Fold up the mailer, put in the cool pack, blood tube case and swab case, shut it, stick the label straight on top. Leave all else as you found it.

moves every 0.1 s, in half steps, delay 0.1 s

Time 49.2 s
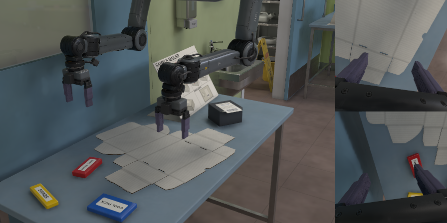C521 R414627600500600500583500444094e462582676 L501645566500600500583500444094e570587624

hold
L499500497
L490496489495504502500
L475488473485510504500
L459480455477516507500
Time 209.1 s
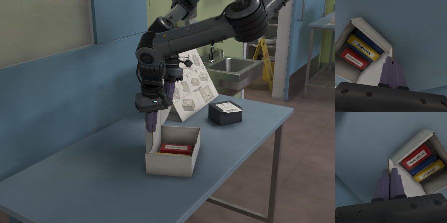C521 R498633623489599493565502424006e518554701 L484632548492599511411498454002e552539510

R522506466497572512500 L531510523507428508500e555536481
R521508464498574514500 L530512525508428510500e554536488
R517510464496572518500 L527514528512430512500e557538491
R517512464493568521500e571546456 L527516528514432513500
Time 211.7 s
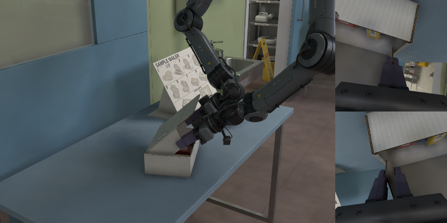C521 R516650608421559517474493404020e520563658 L506650555420558514488508401002e599560501

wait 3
R509492500
R521482498503498499500
R543468507511488494500e496498514
R559458521519478487500e490496531
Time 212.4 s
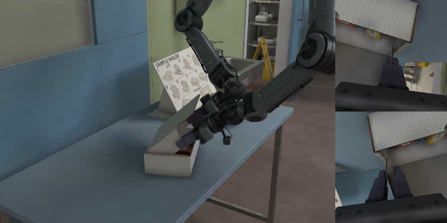C521 R518649607421559517474494404020e520563659 L506650555420558514488508401002e599560501

R547466550525472474500e481490566
R526480576528468464500e474480600
R513488592527464462500e477472617
R513490587527466462500e490470617
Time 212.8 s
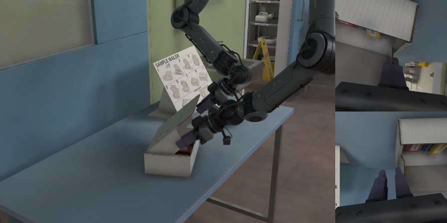C521 R528642618430571513495514401020e516561673 L506650555420558514488508401002e599560501

R510494555518480475500e500480577
R504498520506494492500e501494527
Re500500504
R500500500500500500500
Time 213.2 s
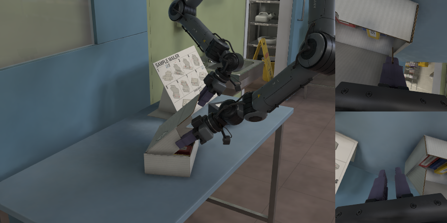C521 R530640630443581512515525404020e515556689 L506650555420558514488508401002e598560502

R496500500501498498480
R464504506509480491500
R427506510517462482500
R406506514522452477500
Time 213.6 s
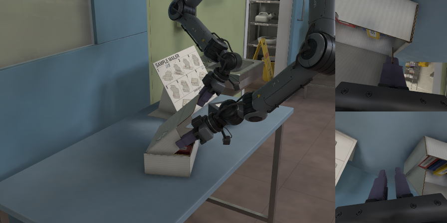C521 R527641630444582511522527406020e514555691 L506650555420558514488508401002e598560502

R406506512522450477500e493468548
R407506510522450477500e488474525
R406506507522450477500e478474505
R412508490521452479500e469480477
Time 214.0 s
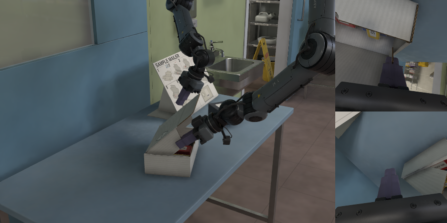C521 R506642632456590506560534427000e511548701 L506650555420558514488508401002e598560502

R416510468519454482500e463488447
R431514439517460488500e465500424
R443514423514468493500e471508410
R453516412511470496500e479508402
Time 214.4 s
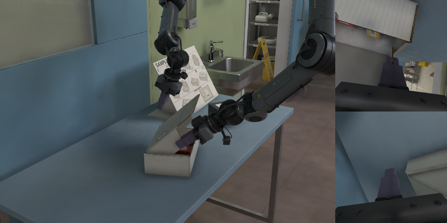C521 R488644626466594507584533458000e504545691 L506650555420558514488508401002e599560501

R455516411510472498500e485504403
R469524411507480499500e496508399
R482536410504488500500e509512399
R494544413502494501500e521518397
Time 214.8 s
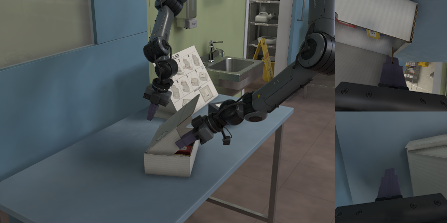C521 R479649606467594507592534478000e501547669 L505650555420558514488508401002e598560502

R501548417
R502548448
R501540483
R498524504
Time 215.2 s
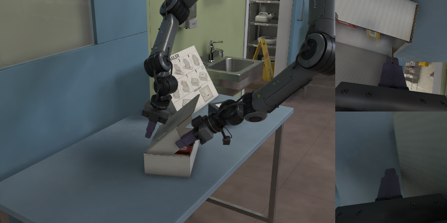C521 R478659589467594507592534481000e507550649 L505650555420558514488508401002e598560502

hold
hold
hold
hold
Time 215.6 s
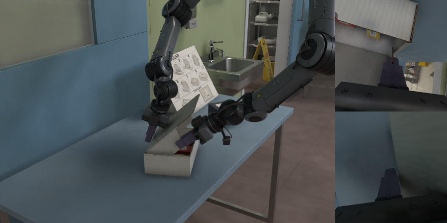C521 R478662590467594507592534481000e508551647 L505650555420558514488508401002e598560501

hold
R502502501
hold
hold
L500502500500500500518
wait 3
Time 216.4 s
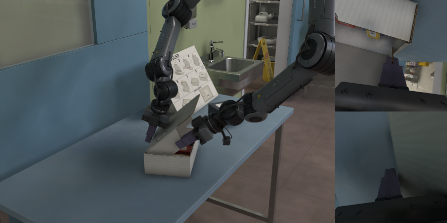C521 R478662590467594507592534481000e508552647 L506650555420558514488508401002e598560502

hold
hold
hold
hold
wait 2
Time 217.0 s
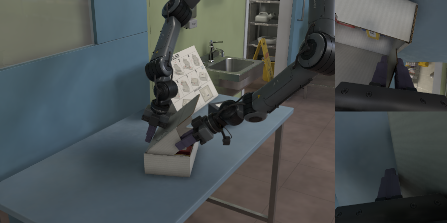C521 R478662590467594507592534481000e508551648 L505650555420558514488508401020e598560502

L504496500
L511488496498502499500
L529476489494508499500
L554460479488516501500
R500504500 L570450468486520496500
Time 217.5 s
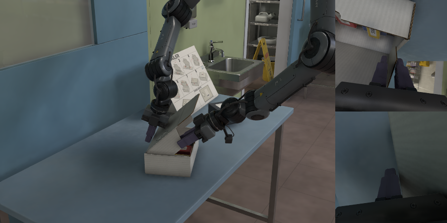C521 R478662590467594507592534481000e508551648 L508647554421559515485506401020e600558498

R497512501 L572448463490524489500
R493518501 L572448467492526483500
R495518502 L574444483494526480500e530414439
R496518500 L570442510494524480500e521428455
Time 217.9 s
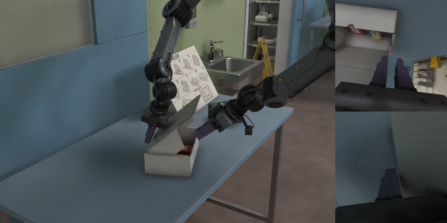C521 R477664590468594507592533481000e509552646 L524636547428566523469499405020e610542483

R496516500 L555444543493518481500
R497514503 L541452569494512484500
L523460583495508487500
L500470586494506489500
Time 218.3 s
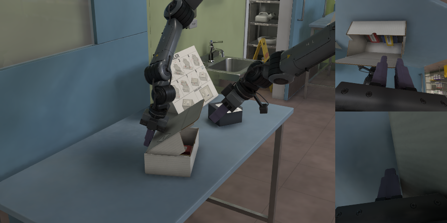C521 R476667590468594507592533481000e510553644 L536624555442576528456500410020e612533477

L477482588495502491500
L472490571e441542532
L486498535499500497500e466518517
hold
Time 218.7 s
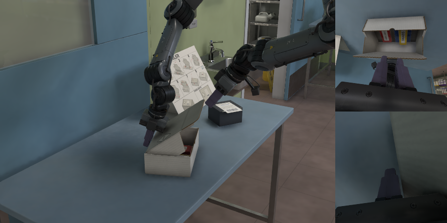C521 R476667590468594507592533481000e511553644 L533619573447580527454500411020e602541483

L502500501
L502500501
L494508504
L477524511
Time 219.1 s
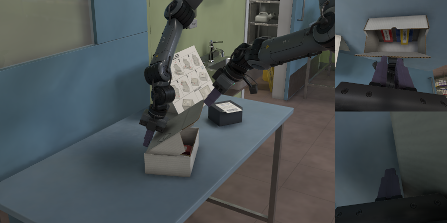C521 R476667590467594507592533481000e511552644 L533619574448581527454500411020e600542484

R503502499 L470532517
L477528511
L493526506501498503500
L508532502506496511500
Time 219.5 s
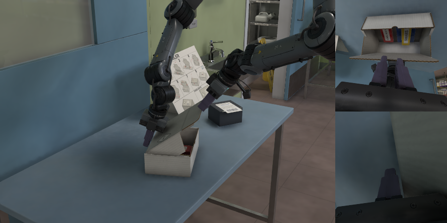C521 R476667590467594507592533481000e511553644 L528625576448581527454500411020e596546487

L512540499509494518500
L512544497509492519500
L503546497509492519500
L496546500510492520500
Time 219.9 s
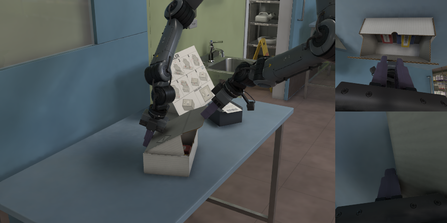C521 R476667590467594507592534481000e511552644 L531633576439574528458500409020e602550490

L485546504510492522500e503534537
R511504494500498500500 L478546505509492524500e496538542
R513504495 L465542508510494527500
L465538508510494527500
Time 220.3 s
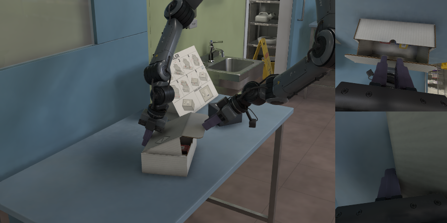C521 R475667591466594507592534481000e510552644 L530643576427562528464500407020e604557498

L468534507511492525500
L465530508509492524500
L466524506506492520500
L473514505504492511500
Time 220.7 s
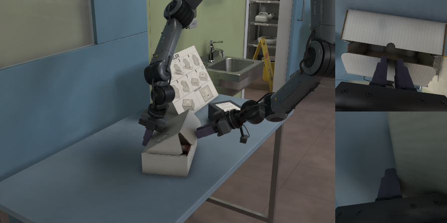C521 R475667591466594507592534481000e510552645 L523651577415545528469500405020e604566510

L480506504501492503500
L481504502
L486504502
L492502498
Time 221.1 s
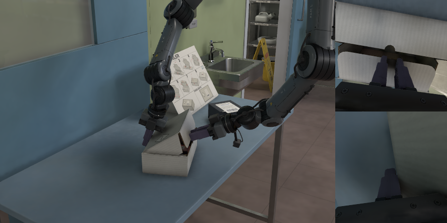C521 R475667591467594507592534481000e510552645 L518653579412541524474500403020e603570517

hold
hold
hold
R506508501500500500500 L491500505500502500500
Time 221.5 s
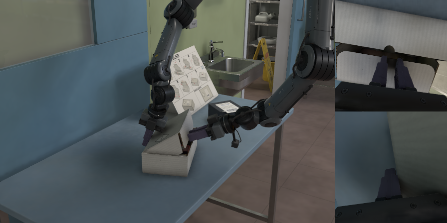C521 R475667591467594507592534481000e510552645 L517653578412541524474500403020e602570517

R503512503 L483502508500504500500
R498516508 L487500505500504500500
R495518511502502501500 L495500502
R496518509
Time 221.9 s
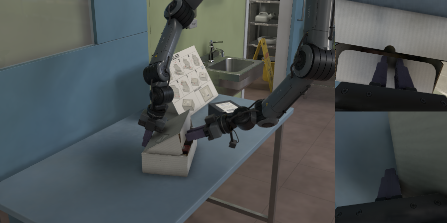C521 R474668591468594507592533480000e511553645 L515653579412541525472500404020e601570518

R495518506 L499500502
R495518506 L502500501
R497520505 L504502500
R497520505 L512502499
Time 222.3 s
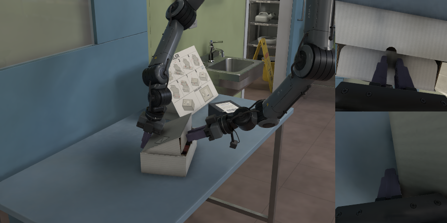C521 R473670592469595507592532479000e512553642 L516654579412541526472500404020e601570518

R497520505 L520500496
R497522505 L528496493
R497522505 L532490493e510492483
R497518505 L532480493
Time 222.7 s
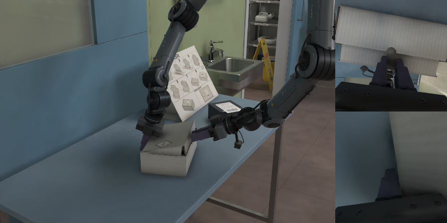C521 R472673592469595507592532479000e514554640 L521653578412541526472500404020e603570517

R499514506 L517470497499498497500
R499512506 L491472496496492485500
L473476496494488475500
L478484499496490480500
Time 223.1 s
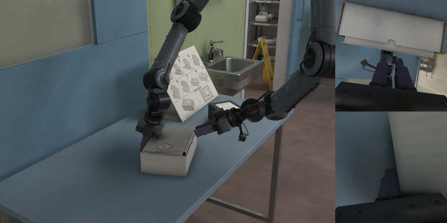C521 R472674592469595507592532479000e517554637 L522648577415548521476500403020e605566511

hold
L502502501
hold
L493502501499502497500
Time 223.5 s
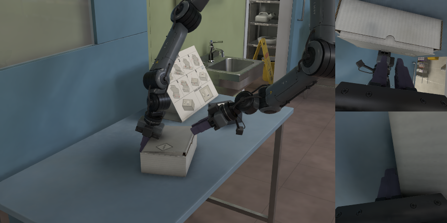C521 R472674592469595507592532480000e517554637 L520646577417553518479500402020e603565509

L459514499496502485500
L428526498494504475500
L445532499496502480500e451496506
L487536499
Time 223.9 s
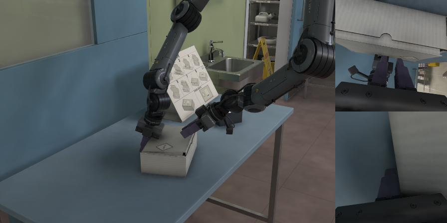C521 R472674592469595507592532480000e517554637 L509650577424562518477500403020e597565509

L506532501
L502520501
L502514501
L504512502
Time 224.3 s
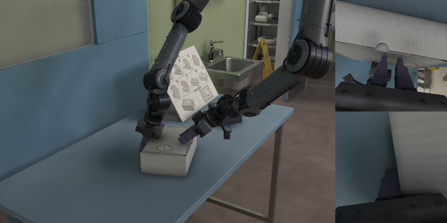C521 R472675592468594507592533479000e517555637 L509656576425564517477500403020e594566512

hold
hold
hold
R489496504499502502500 L501486498500500500510
R477488507499504502500 L508470497498502504500
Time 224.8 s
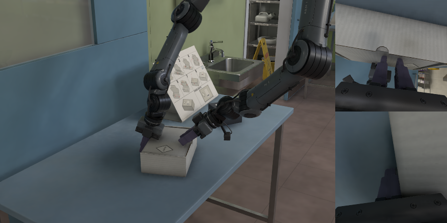C521 R472675593468594508592533480000e517555637 L509657577425564518477500403020e594566513

R473474505 L535460487485510517500
R484462501 L569458479472520531500
R503448499 L591458476469524539500
R518432499500502500500e452474555 L588458477468524540500e544492481
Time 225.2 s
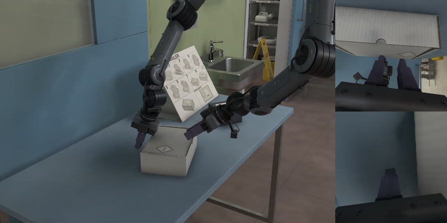C521 R467670594467594508591534478000e512553641 L517649574419557517470487405030e600564508

R525426514495516497500 L584460486468526540500e535494490
R530430531490532493500 L578466503468528540500e530502501
R534434540488540492500 L568482538472532538500
R533438537485540493500 L556496570473538534500
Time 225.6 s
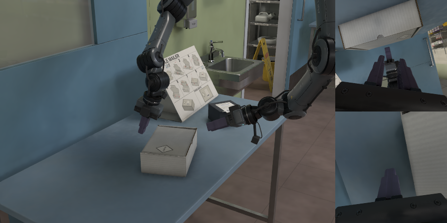C521 R473654597470595508589531465000e503548657 L536640571410536523461455420030e608563504

R527450537487542494500 L547504588474542532500
R525470536490546493500 L545510593475542530500
R526484530490548493500 L547512594473540529500
R526492530491546496500 L549510595474540528500
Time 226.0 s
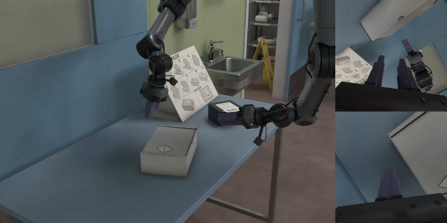C521 R479643605476597507574523436000e504550671 L547641589413521545454431444030e608568513

R523496531493546497500 L548510592476542528500
R522496528491546496500e515510529 L547512590476542528500
R521496530491546496500 L548514592474542528500e488512532
R523496531491546496500 L549514595474542528500e493508525
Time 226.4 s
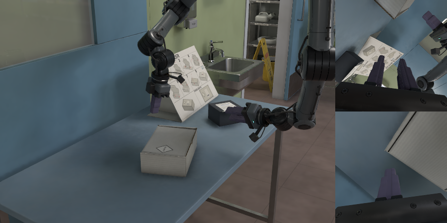C521 R484641611482598507547515413000e508553678 L558643609427514567459413474030e604572522

R524496529491546496500 L552514592474542528500e489508524
R522496528491546496500 L549516589474542528500e482506525
R521496527491546496500 L547520588474542528500e478506529
R522496528491546496500 L544526586477538527500e477508540
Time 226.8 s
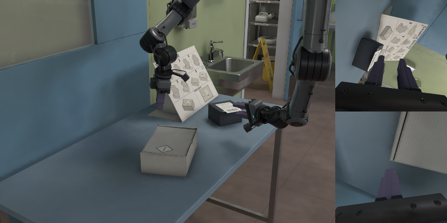C521 R489640617487599506514507401000e513556685 L569647630448516584476403503030e602573528

R522496528491546496500 L526552572484526517500e498516567
R521496527493542497500 L506572554491514509500e517518592
R512496517496526498500 L500550529497506503500e516510565
R505498504 Le505502522
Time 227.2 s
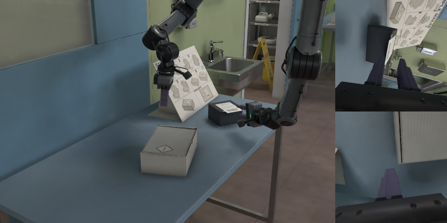C521 R494639624491600503480501402000e517557693 L574657646463520591493402518030e601577543

R500500496 L498504495
hold
hold
L493498521
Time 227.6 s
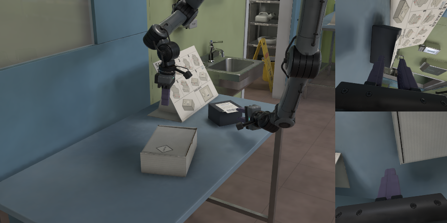C521 R495639624492600503476501403000e518557693 L574659647464520591493402519030e602577546

L484500539
L481498551
L484500543
L489500528
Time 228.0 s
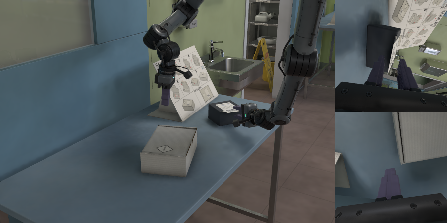C521 R495639624492600503476501403000e518557693 L571659654464520591493402519030e601577553

L495498515
hold
hold
hold
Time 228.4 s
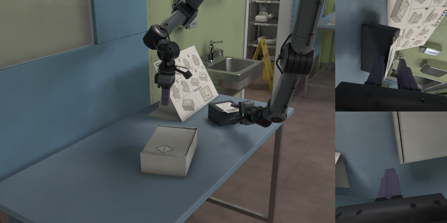C521 R495639624492600503476501403000e518557693 L570659658464520591493402519030e601577557

L498502499500500500470
hold
hold
hold
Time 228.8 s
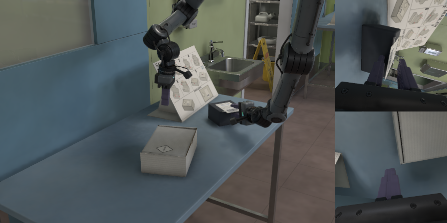C521 R495639624492600503476501403000e518557693 L570659658464520591493402519026e601577557

hold
hold
hold
hold
L502492496
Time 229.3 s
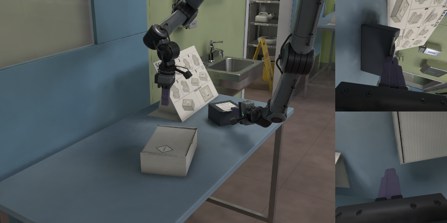C521 R495639624492600503476501403000e518557693 L570659658464520591493402519000e601577557

L504476491
L508448477
L512420464e464486393
L505418447500496500500e468480393
